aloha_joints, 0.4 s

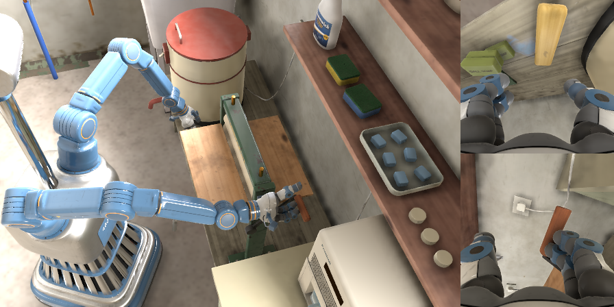R joints -16 70 -10 45 133 20 20, 826 55 971, 88 47 -7, 5 -23 -97, 76, tips 0 -72 116, 8 32 119, -15 22 117. L joints 79 50 20 99 -64 -2 -89, 335 576 579, 46 10 -88, -21 98 0, 73, tips 0 49 116, 15 -47 118, -16 -47 117. Torso joints 24. Camera 784 -669 2163, -13 58 -80, 97 26 3
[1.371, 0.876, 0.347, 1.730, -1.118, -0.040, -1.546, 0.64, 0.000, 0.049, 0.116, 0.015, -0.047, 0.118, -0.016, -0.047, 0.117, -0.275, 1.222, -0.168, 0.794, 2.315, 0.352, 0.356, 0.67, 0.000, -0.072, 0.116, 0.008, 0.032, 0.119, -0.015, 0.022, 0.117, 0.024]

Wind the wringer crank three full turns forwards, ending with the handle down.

[1.373, 0.877, 0.349, 1.729, -1.119, -0.039, -1.547, 0.64, 0.000, 0.050, 0.116, 0.015, -0.048, 0.117, -0.016, -0.047, 0.117, -0.274, 1.239, -0.166, 0.756, 2.302, 0.363, 0.357, 0.57, 0.000, -0.072, 0.116, 0.012, 0.012, 0.112, -0.014, 0.022, 0.117, 0.024]
